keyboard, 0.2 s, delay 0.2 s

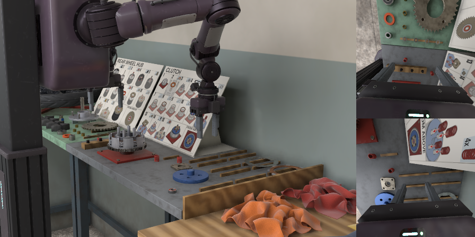R 95 413 1685, 0 100 0, 84 1 54, 50. L -274 374 1970, 0 100 0, 84 0 55, 110. Base. Camera 508, 0 21 98, 100 0 0

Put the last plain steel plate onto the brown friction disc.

R> d45 f7 s12
